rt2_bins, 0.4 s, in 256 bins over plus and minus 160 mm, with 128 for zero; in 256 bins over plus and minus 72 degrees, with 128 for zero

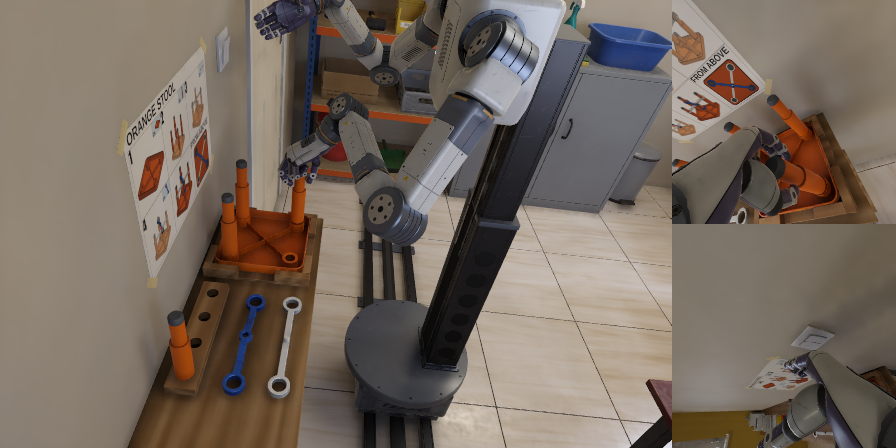R 505 -66 544, -3 99 14, 90 8 -43, 96, tips 15 -12 123, 21 106 124, 4 106 125, -13 107 122, -28 104 102. L 427 75 181, -1 -2 -100, -97 -23 1, 34, tips 15 -22 124, 23 -72 125, 7 -71 125, -10 -41 66, -21 -39 59. Base. Camera 347 1073 839, -2 -78 -62, -99 -5 10

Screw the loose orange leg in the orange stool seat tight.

0 128 128 128 128 128 128 0 128 128 128 128 128 128 128 128 128 128 128 128 128 128 128 127 128 129 129 128 147 165 128 128 128 128 128 128 128 128 128 128 128 128 128 128 128 128 128 128
